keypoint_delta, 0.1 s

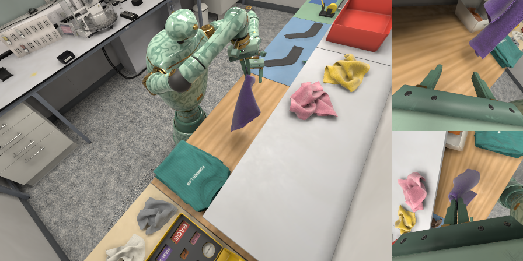R 148 565 667, 24 95 -18, -96 26 11, 5. L 240 816 877, -3 67 -74, -98 -17 -11, 70. Base. Camera 1054, -10 82 56, 99 12 0

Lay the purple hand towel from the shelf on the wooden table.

R502499497496502498506500503 L491512490501496497502488490 B500500500
